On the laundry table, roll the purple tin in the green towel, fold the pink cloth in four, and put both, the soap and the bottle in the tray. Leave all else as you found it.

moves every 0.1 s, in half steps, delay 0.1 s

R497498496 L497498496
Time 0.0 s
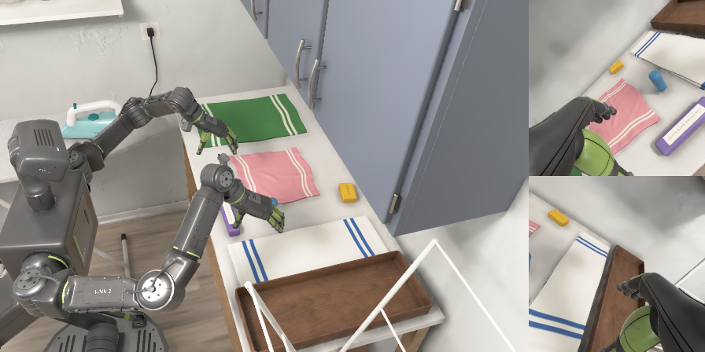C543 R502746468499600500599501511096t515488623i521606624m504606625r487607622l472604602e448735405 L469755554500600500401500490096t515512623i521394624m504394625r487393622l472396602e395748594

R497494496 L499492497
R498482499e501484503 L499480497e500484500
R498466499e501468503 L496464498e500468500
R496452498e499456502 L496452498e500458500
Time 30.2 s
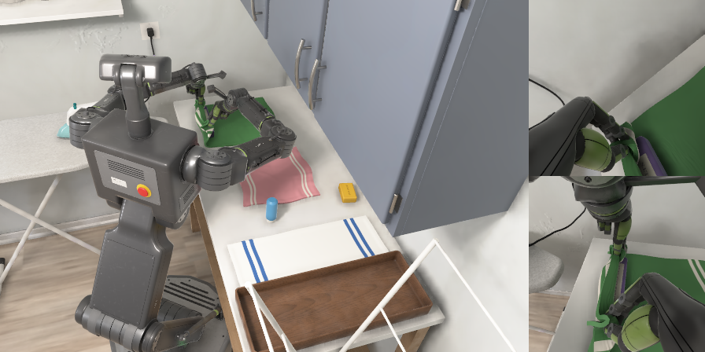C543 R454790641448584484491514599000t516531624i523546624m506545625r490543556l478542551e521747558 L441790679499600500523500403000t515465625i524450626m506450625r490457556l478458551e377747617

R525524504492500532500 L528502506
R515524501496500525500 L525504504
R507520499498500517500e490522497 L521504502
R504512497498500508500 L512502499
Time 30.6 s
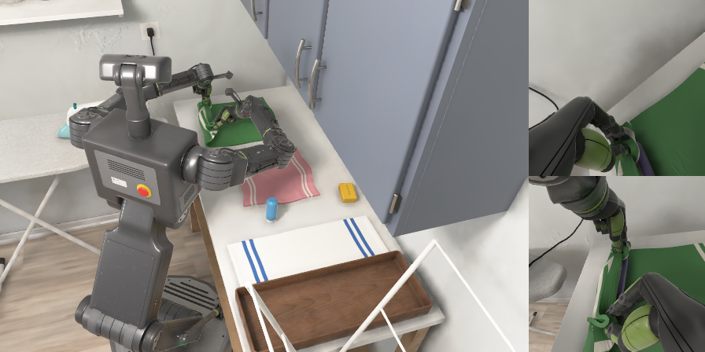C543 R458794642431570480488516598000t516531624i523547624m506545624r490543556l478542551e520756555 L447792681499600500523500403000t515465625i524450626m506450625r490457556l478458551e385746616

hold
L498500499501498498500
hold
L500498500500500500500
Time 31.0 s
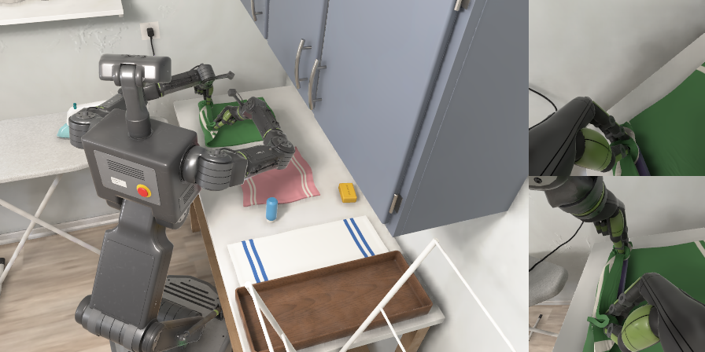C543 R459794642429568480488516598000t516531624i523547625m506544624r490543556l478542551e520756555 L448792681500600501524501403000t515465625i524450626m506450625r490457556l478458551e387746616

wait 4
L498500499
hold
hold
L498500499
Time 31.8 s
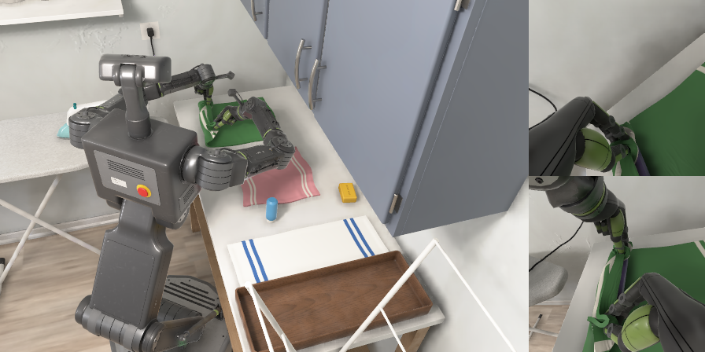C543 R459794642429568480488516598000t516531624i523547624m506544624r490543556l478542551e520756555 L448792681499600501524501403000t515465625i524450626m506450625r490457556l478458551e388746616

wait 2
R500508496t503533486i495486493m498489492l500500501 Lt504466483i495516492m498514491r500500501l500500501
Rt501518494i500503500m500503498r500499502l500500503 L501498498t502487495i500496500m500496498r500500503
R502508496t499500500i502516502m501520503r500498505l501498507 L503498499t500514500i502475502m500480500r500504506l501501504
R503506499t499493501i501519501m500522502r500498509l501498504 L504498500t499525500i501470500m500476500r500504506l501502505
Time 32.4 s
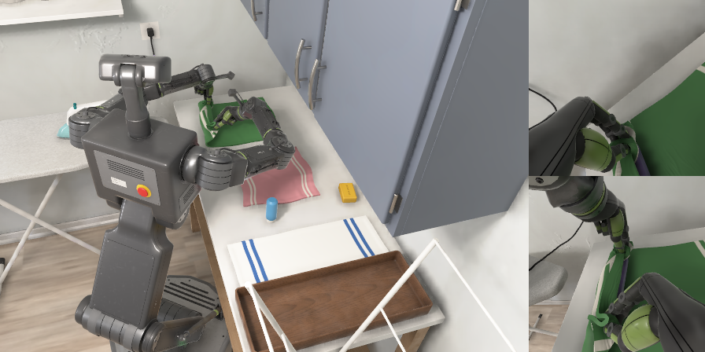C543 R459795642429568479487517598001t517533623i524550625m506548623r490542557l478542552e520756555 L448792681499600501524501403002t516463624i525446626m507446625r490457558l478458552e388746616

R503500499t498489501i499519500m500520501l500499503 Lt499530500i499475498m499475500r500502506
Rt498488501i498517498m499517500l500500502 L503498499t500524499i498487498m499484500r500500504
R501500498t498491501i498514499m499512500r500500502 Lt500515498i498496499m499492500r500499503l500500502
R503502499i498511499 L503496499
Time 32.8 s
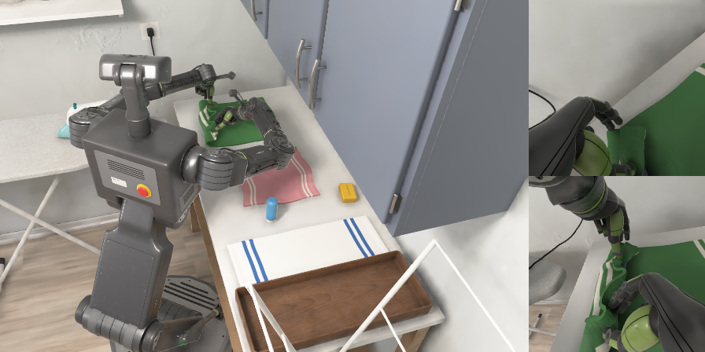C543 R460795642429568479487517598032t515523624i524569624m506571624r490540565l478540557e520757555 L449792682499600501524501403059t515493624i524418625m506419625r490460565l479460557e389746616

R503502499t499503500i499508500m500505500l501499502 L503498499t500503499l500500502
R505502498t501513498i500499501m501496500r500500499l501499501 L507498499t500495501
R517500502t502525494i500491500m501490498r500500497l501500498 L519494503t500492501
R529492505t504533488i499484498m500484496 L530484507t500492501l500501501
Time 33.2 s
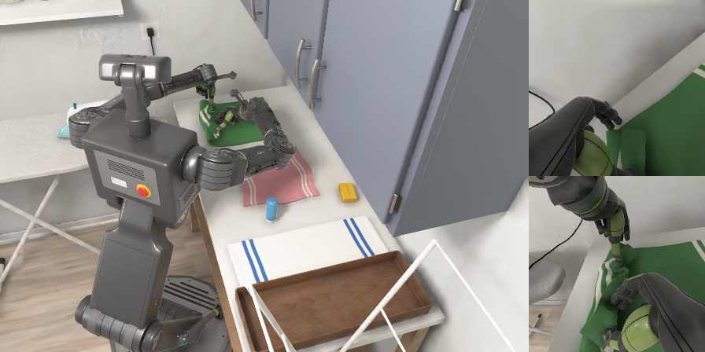C543 R461795642429568480487516598031t515527624i524573624m506573624r490540566l479539559e520757555 L450792682499600501524501403062t515495623i524418625m506418625r490460566l478460559e390746615

R526462503499498497500t503527489i498486497m500486496r500500497 L521454500500502500500t500495501
R515434494502496496500t501511496i499492499m500493499r500500497l500500498 L499428488500504500500e490464510
R492434473509486487500t500498502i499497500m500500502l500500498 L463440468500508500500l501500500
R474452452516478479500t500494504i500497500m500503503r500500497l500500498 L436466450500512500500
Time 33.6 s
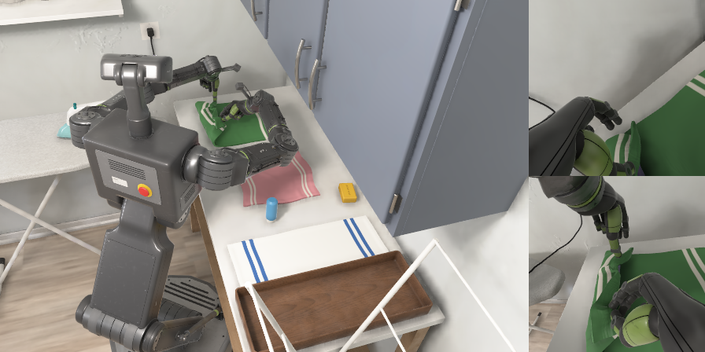C543 R466786642432570479485515598000t516550617i523564624m506559621r490540562l479540556e522753555 L453781681499600501521501402056t515489624i524418625m506418625r490460566l478461560e394740616

R464462440520472475500t499491504i500499500m500504502r500500497l500501498e526474485 L419482440500514500500
R460468431523466469500t499492504m500503502l500501498e526468485 L411484434498516499500
R459470425527464467500t499480504i501507502m500508502r500500503l500499502e523468487 L406486429497516501500
R458472423527462467500l501498504e516472491 L405484428497518501500
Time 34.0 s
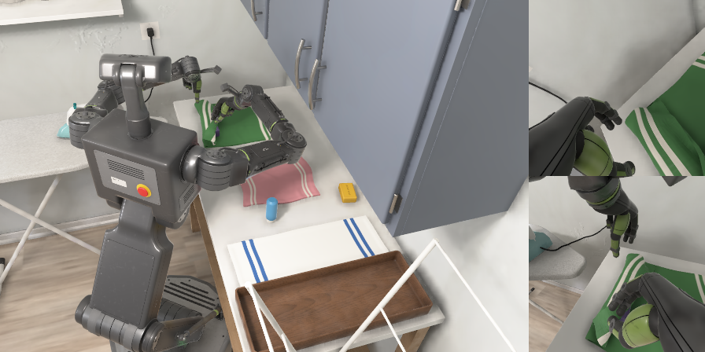C543 R459779629453586479465505594008t515540622i523563624m506563624r490540559l479540553e528746551 L436777669500600501511501401056t515488625i524418625m506418625r490460566l479461559e369743619

R459472421524462468500e512470495 L405484428497518501500
R459472421524462468500i500502500r500500502l500500502e511466497 L403484427497518501500
R461474424526464469500t500498500r500500502l500500502 L406484429497518501500
R465476431522468471500r500500502 L414484433499518502500
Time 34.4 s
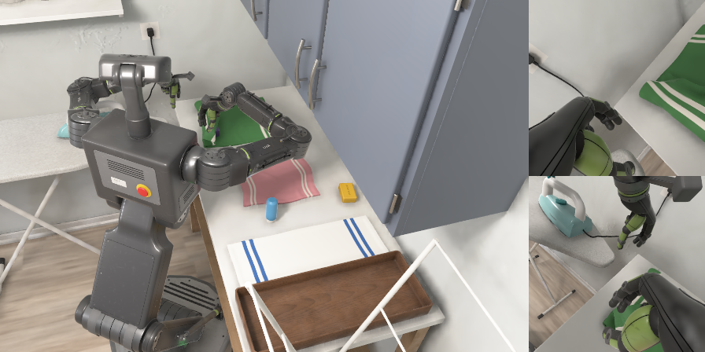C543 R451774612482598488441498580029t515525624i524569626m506569625r490540563l479539557e532739549 L415773654500600501497501400056t515488625i524418625m506418625r490460566l479461559e344743614

R471480441518472476500r500500502l500500502 L428488443499514502500
R478484456514480483500 L449492459497510501500
R489490474507488490500 L470494475497506501500
R497496489
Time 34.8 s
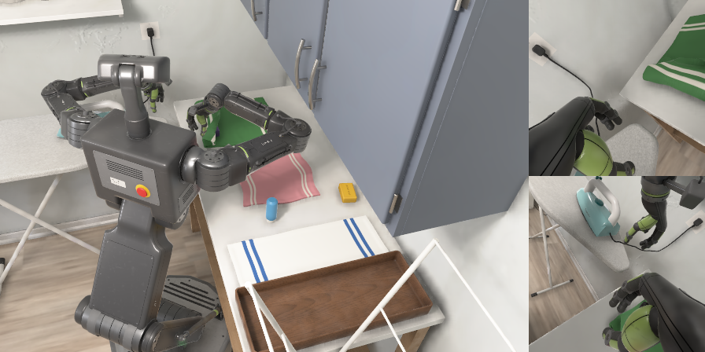C543 R446770601499600500427500568030t515525624i524570625m506570625r490540565l479539559e532734550 L401771643500600501488501401056t515488625i524418625m506418625r490460566l479461559e325741605

R502500496500498500500 L500498496
hold
hold
hold
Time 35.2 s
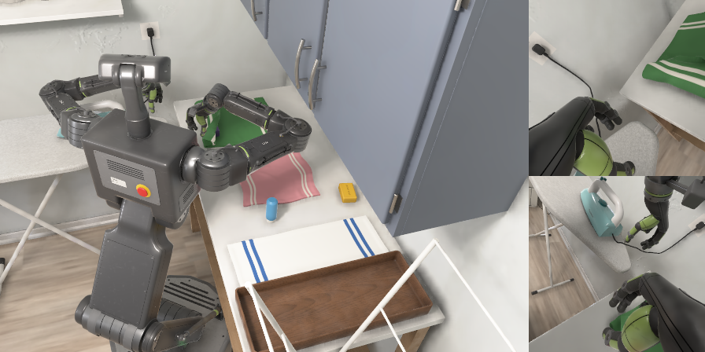C543 R446771601500600500426500567030t515525624i524570625m506570625r490540566l479539559e532733550 L401771643499600500487500401056t515488625i524418625m506418625r490460566l479461559e324740604

hold
R497496496
hold
L502496496
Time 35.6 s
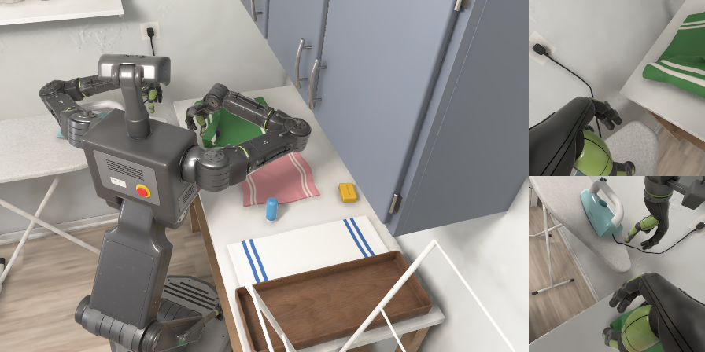C543 R446770601500600500426500567030t515525624i524570625m506570625r490540566l479539559e532733550 L401771643499600500487500401056t515488625i524418625m506418625r490460566l479461559e324740604

hold
hold
R503512520497500496500t500495500i500505500m500505500
R505526546493500492500t500483500i500517500m500517500
R508534573487498486500t500476500i500524500m500524500
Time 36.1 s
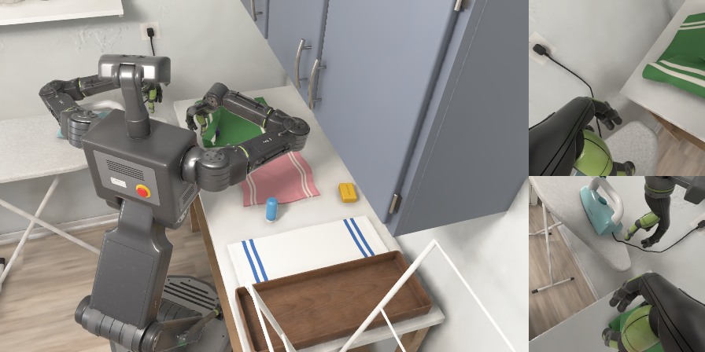C543 R446772604502600499426502567035t515522624i524572626m506572625r490540566l479539559e531733552 L401771642499600501487500401056t515488625i524418625m506418625r490460566l479461559e324740604

R513532593484498483500t500480500
R521518604485498481500
R527504606485498481500
R528496599486498483500e418474551 L500498496
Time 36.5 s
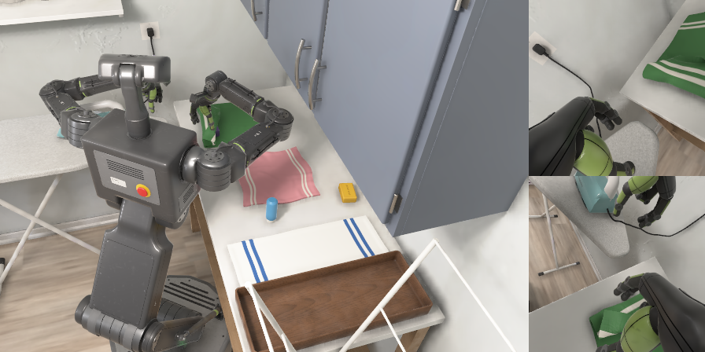C543 R450778625515598487426520565079t515500624i524594626m506594625r490540566l479539559e518733563 L401771643499600500487500401056t515488625i524418625m506418625r490460566l479461559e324740604

R527492589490498485500
R524492570492498489500
R517494548495500493500
R509496525498500495500
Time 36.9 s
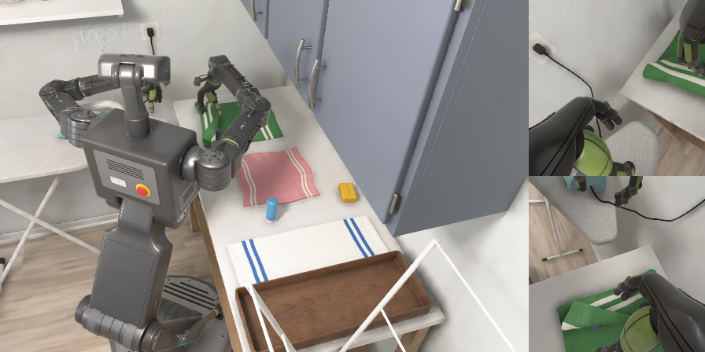C543 R455777643524594478428533561080t515499624i524594626m506594625r490540566l479539559e500728573 L400771643499600500487500401056t515488625i524418625m506418625r490460566l479461559e324740604

hold
R504498497
hold
hold
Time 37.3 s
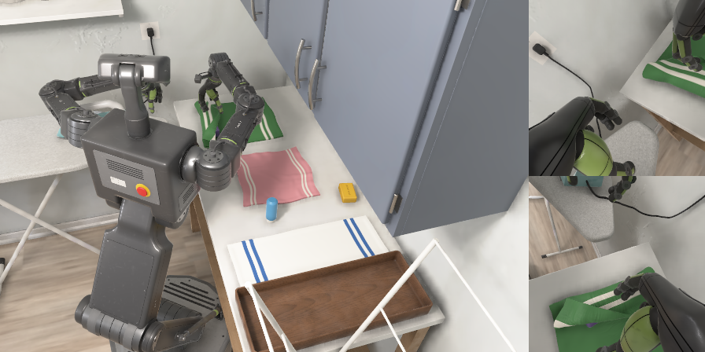C543 R456777645526594478428534561080t515499624i524594626m506594625r490540566l479539559e495728575 L401771642499600500487500401056t515488625i524418625m506418625r490460566l479461559e324740604

hold
R504522497
R506544497
R510554494
R514548491
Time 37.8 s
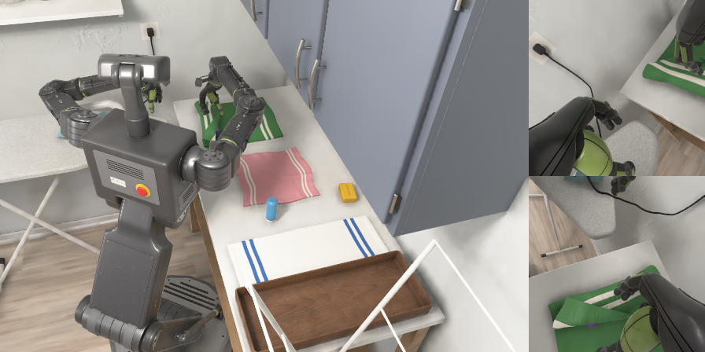C543 R456782645526594478429534561080t515499624i524594626m506594625r490540566l479539559e495730575 L400771642499600500487500401056t515488625i524418625m506418625r490460566l479461559e324740604

R524528486
R530506482
R535498478e538494484
R536498476e539494482
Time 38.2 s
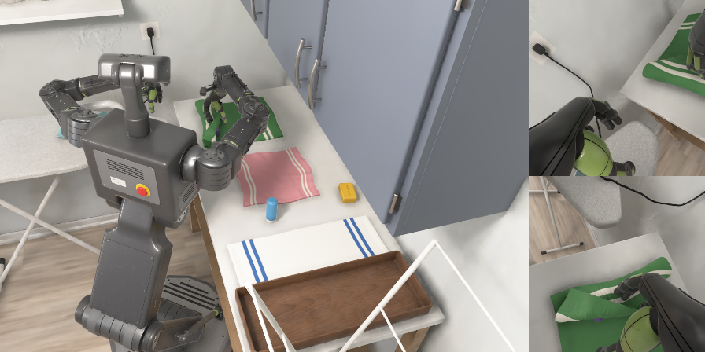C543 R461789643526594478429534561080t515499624i524594625m506594625r490540566l479539559e500735573 L401771642499600500487500401056t515488625i524418625m506418625r490460566l479461559e324740604

R534496475e535502482 Le496494500
R530496473e531506485
R530498473e533502481
R530502471
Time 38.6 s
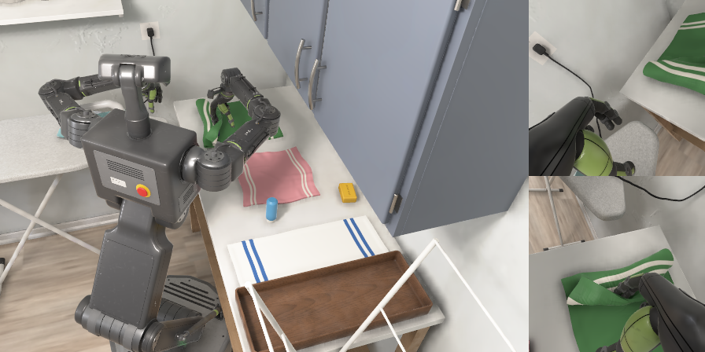C543 R468789638526594478429534561080t515499624i524595625m506594625r490540566l479539559e509734569 L401771642499600501487500401056t515488625i524418625m506418625r490460566l479461559e323739604

R525506466
R523510462
R521514461
R518516462i500499500
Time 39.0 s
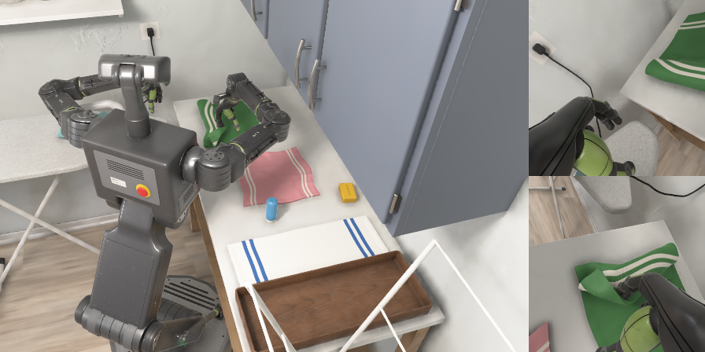C543 R474791632526594478429534561081t515499624i524595625m506594625r490540566l479539559e517735563 L400771642499600500487500401056t515488625i524418625m506418625r490460566l479461559e323739604

R517516464
R520516463
R523514465
R526512469
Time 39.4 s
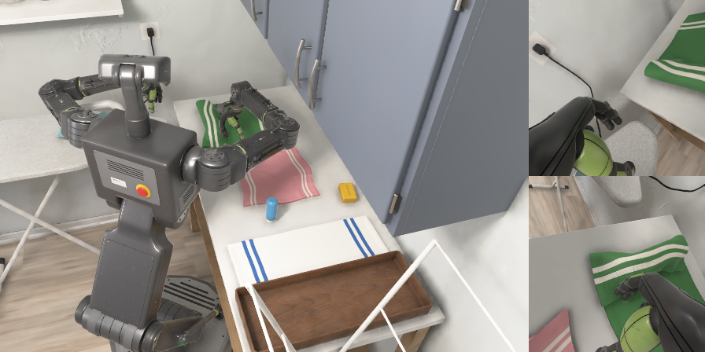C543 R478795624526594478429534561080t515499624i524594625m506594625r490540566l479539559e524738557 L401771642499600500487500401056t515488625i524418625m506418625r490460566l479461559e323739604

R532508474
R536498479
R534472491
R526450507501502503500e504474500
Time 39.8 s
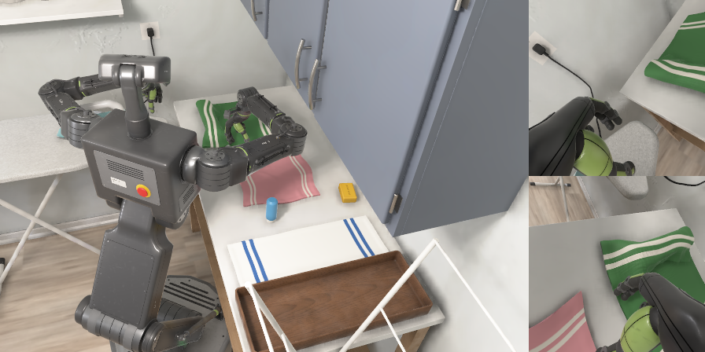C543 R485796618526594478429534561080t515499624i524594625m506594625r490540566l479539559e530739551 L401771642499600500487500401056t515488625i524418625m506418625r490460566l479461559e323739604

R505440537503512506500e488470518
R484446564508522511500e472476535
R467468582509532516500e459494542
R459486589511540522500
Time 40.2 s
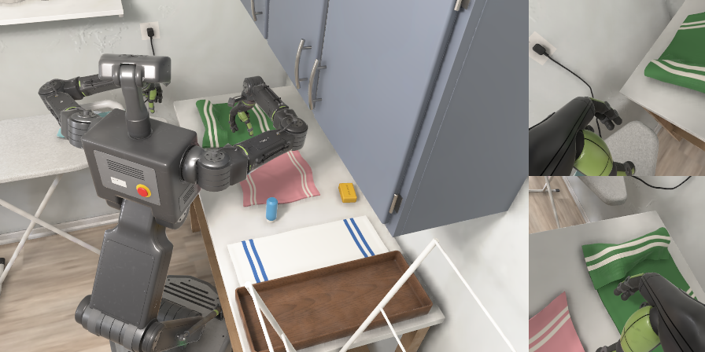C543 R486786626519596479433529568080t515499624i524594625m506594625r490540566l479539559e528733554 L401771642499600501487500401056t515488625i524418625m506418625r490460566l479461559e323740604

R455496592514544524500
R456502590514546524500
R456498590514544524500
R457500584513542523500
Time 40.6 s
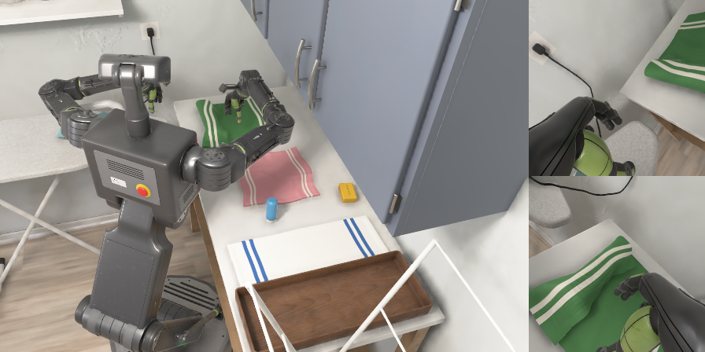C543 R475784647497599484454512588080t515499624i524594625m506594625r490540566l479539559e518736563 L401771643499600500487500401056t515488625i524418625m506418625r490460566l479461559e323739604

R465500565511534517500
R477498542508522511500
R490498519506512506500
hold
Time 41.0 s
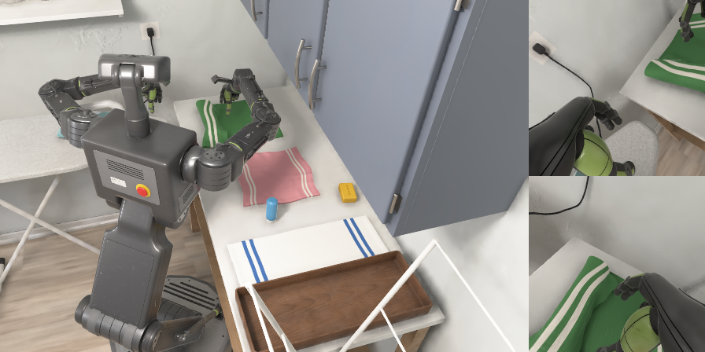C543 R467784662481598494476502597080t515499624i524594625m506594625r490540566l479539559e507738569 L400771643499600500487500401056t515488625i524418625m506418625r490460566l479461559e323739604

hold
R502498496500500500500
hold
hold
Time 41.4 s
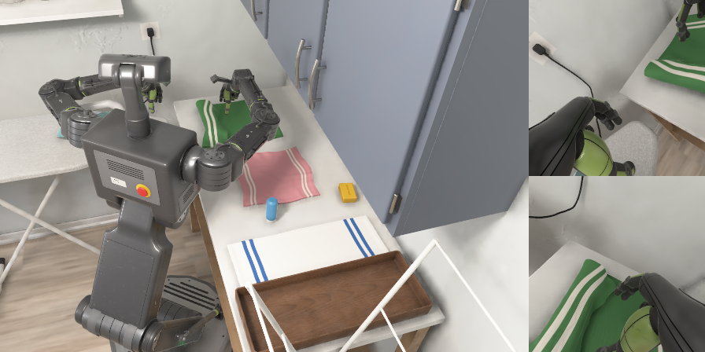C543 R467784663480598495478500598080t515499624i524594625m506594625r490540566l479539559e507738569 L401771642499600501487500401056t515488625i524418625m506418625r490460566l479461559e323739604

R490494467502492496500t500507500i500494500m500494500
R479490434503482495500t500513500i500488500m500488500e549498472
R469490406504474493500t500512500i500488500m500488500e562494461
R462488389507468492500t500512500i500489500m500488500e561496458
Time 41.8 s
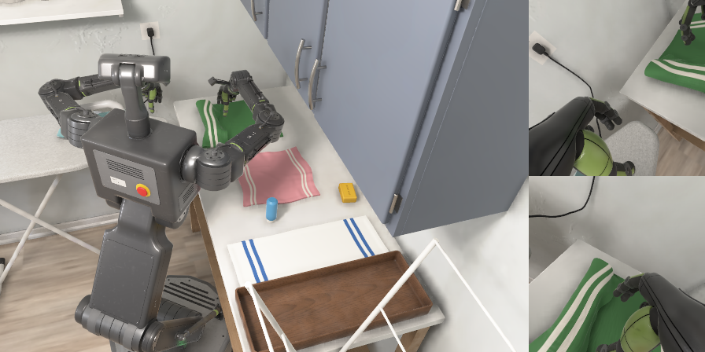C543 R464784657482598495472500596069t515505624i524588625m506589625r490540566l479539559e513738566 L400771643499600500487500401056t515488625i524418625m506418625r490460566l479461559e323739604

R458486380506466489500t500504500i500498500m500498500e554496459
R456482379506464489500t501516498i499493499m500493498r500501498l500501498e545490463
R456478379505464491500t500501500i500498500m500498500r500500501l501500500e539486466
R460470381505466491500t501513498i500491499m500491498r500500499l500500499e532484470
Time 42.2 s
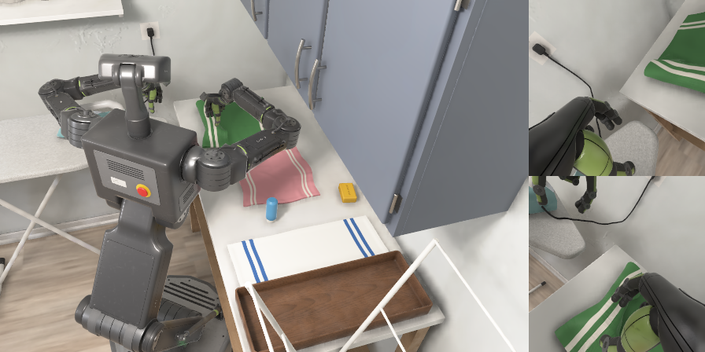C543 R456781632491600497449498586048t515517624i523579625m506580625r490540565l478539559e525736557 L401771642499600500487500401056t515488625i524418625m506418625r490460566l479461559e323739604

R463462387503468490500t499495501i501500501m500500501r500500501l500500501e523478478
R469458397502472492500i500501500l500500501e518470483
R477464421503478495500e510476490
R485472449502486496500t500497500
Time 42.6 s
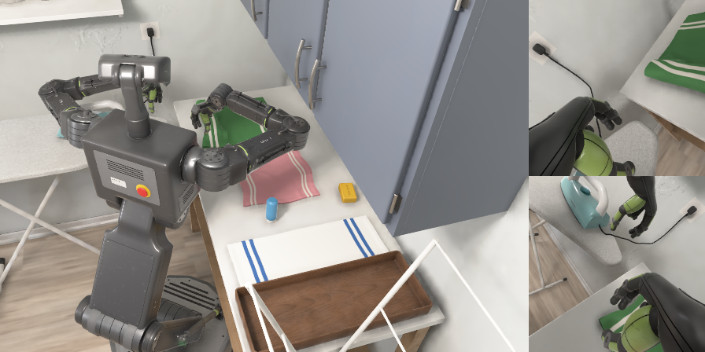C543 R448774608498600499431499572041t515520624i524575626m506576625r490540565l478539559e531732551 L401771642499600500487500401056t515488625i524418625m506418625r490460566l479461559e323739604

R492484473
R499492490498498499500
hold
hold
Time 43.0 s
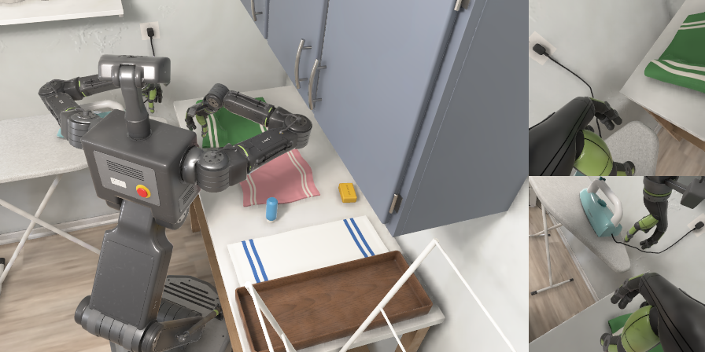C543 R446770601500600500426500568045t515517624i523576625m506577625r490540566l479539560e532729550 L401771642499600500487500401056t515488625i524418625m506418625r490460566l479461559e323740604

hold
Lt499510500i497491500m498492500
Lt497515501i497496501m498484501
Lt497517499i498484498m499484500
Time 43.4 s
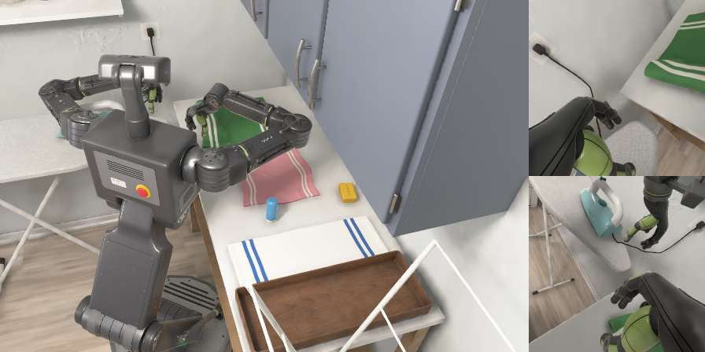C543 R446770601500600500426500567045t515517624i523576625m506577625r490540566l479539560e532729550 L401771642499600500487500401065t514493625i522413625m505414625r490460566l479461559e323740604

Lt497517497i501484498m500484499
Lt498513496i502484497m500484498
Li502485496m500484497
Li502485495m500484496
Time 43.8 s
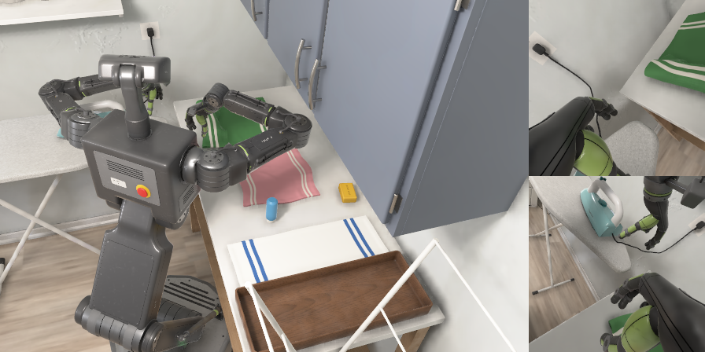C543 R446770601500600500426500567045t515517624i523576625m506577625r490540566l479539560e532729550 L401771642499600500487500401096t511513622i523396623m504392625r490460566l479461559e323740604

Li502485494m500484495
Li501486493m500484494
Li501490494m500485492
Li501492494m500486491
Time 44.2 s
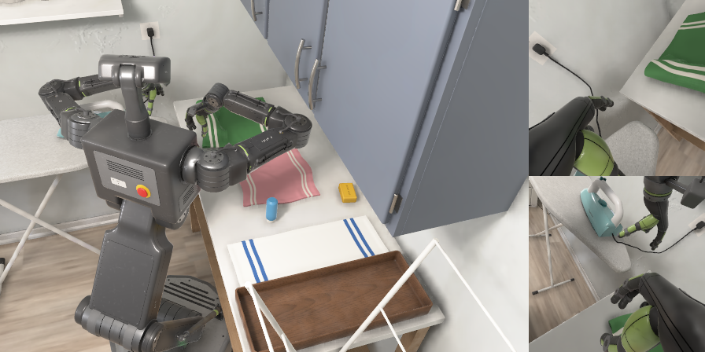C543 R446770601500600500426500567045t515517624i523576625m506577625r490540566l479539560e532729550 L401771642499600500487500401096t510516621i525377616m504372618r490460566l479461559e323740604

Li501494495m500489493
Li501492494
Li501490492m500496498
Li501492492m500496498
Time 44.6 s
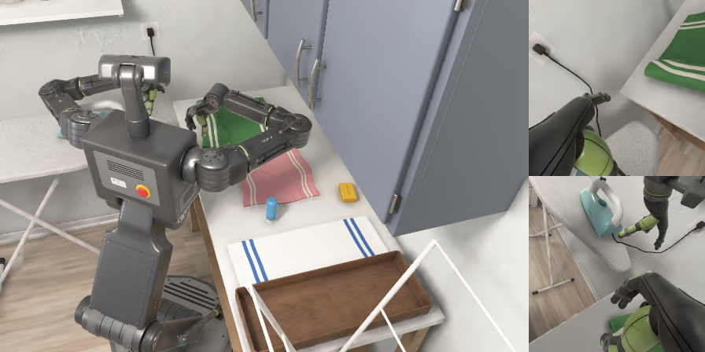C543 R446770601500600500426500567045t515517624i523576625m506577625r490540566l479539560e532729550 L401771642499600500487500401096t511516621i526367608m504359610r490460566l479461559e323740604

L504498497m500496498
Li500495495m500496498
Lm500496498
Lm500496497
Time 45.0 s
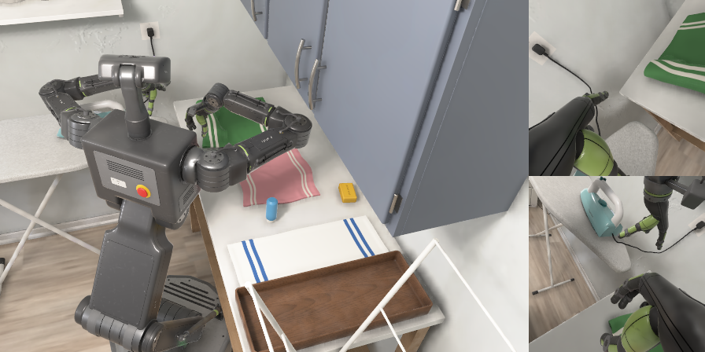C543 R446770601500600500426500567045t515517624i523576625m506577625r490540566l479539560e532729550 L401771642499600500487500401096t511516621i526362603m504353607r490460566l479461559e324740604

Li501495494m500496496
Li501496494m500495496 B500500498
B500500492
Li500497496 B500501482
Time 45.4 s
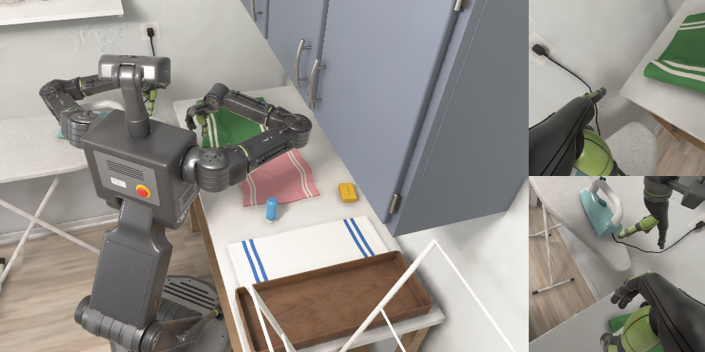C543 R446770601500600500426500568045t515517624i523576625m506577625r490540566l479539560e532729550 L401771643499600500487500401096t511516621i527357598m504347602r490460566l479461559e324740604

Li500496495 B501501472
Lm500499498 B501501464
Li500498498 B501501456
Lm500498497 B501501448
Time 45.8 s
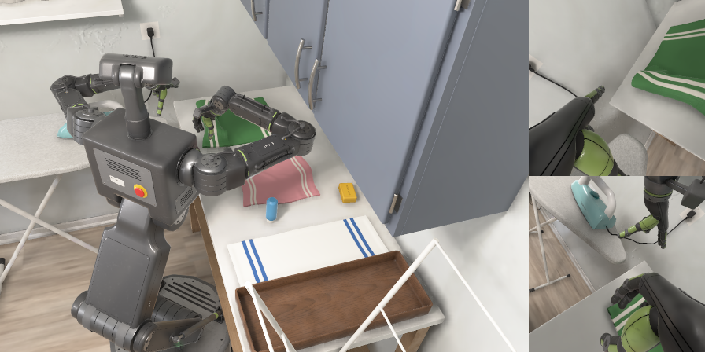C543 R454770598500600500433500574045t515517624i523576625m506577625r490540566l479539560e535729541 L413771644499600500478500402096t511516621i527354594m504347603r490460566l479461559e331740612

Li500501502m500496495 B502501441
Li500502502 B502502435
Li500501501 B502502431
Li500498498m500500499 B502502426
